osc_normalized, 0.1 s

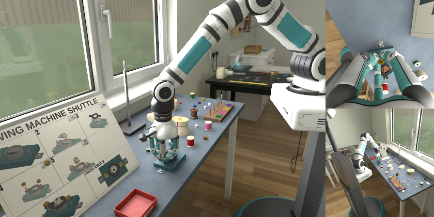R 583 260 49, 0 0 -100, 9 -100 0, 12, tips 0 -10 145, 8 -8 145, 14 10 147, -13 7 144, -10 -4 146. Base. Camera 432 965 506, 20 -92 -35, -98 -20 -3

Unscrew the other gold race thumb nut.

[0.002, 0.004, 0.002, 0.000, -0.001, -0.027, 0.84, 0.000, 0.000, 0.000, 0.000, 0.000, 0.000, -0.002, 0.009, 0.001, -0.002, 0.007, 0.002, -0.009, -0.001, 0.004, 0.000, 0.000, 0.000]
